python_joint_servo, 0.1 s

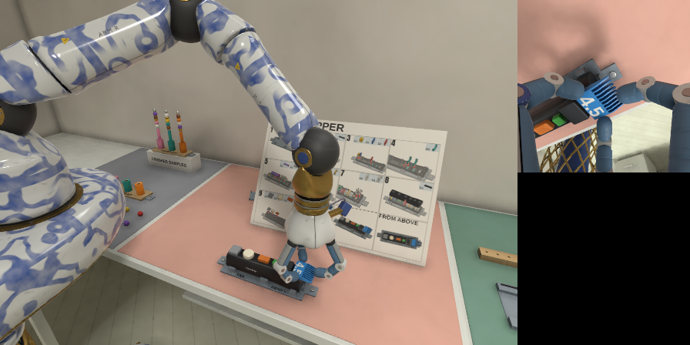R joints 33 64 -45 96 58 47 46, 264 -440 46, -2 0 -100, -87 -48 2, 40, tips 0 -31 132, 20 11 130, -26 16 132. Torso joints 580. Base. Camera -145 -545 467, 81 40 -44, 43 -90 -2
arm.servo_j([0.571, 1.116, -0.790, 1.682, 1.019, 0.821, 0.800])
arm.gripper.move(0.040)
arm.move_thumb(0.000, -0.031, 0.132)
arm.move_index(0.020, 0.011, 0.130)
arm.move_middle(-0.026, 0.016, 0.132)
torso.move(0.580)
base.move(0.000, 0.000, 0.000)

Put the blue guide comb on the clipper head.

arm.servo_j([0.572, 1.119, -0.789, 1.680, 1.020, 0.820, 0.800])
arm.gripper.move(0.038)
arm.move_thumb(0.000, -0.031, 0.133)
arm.move_index(0.021, 0.012, 0.130)
arm.move_middle(-0.025, 0.016, 0.132)
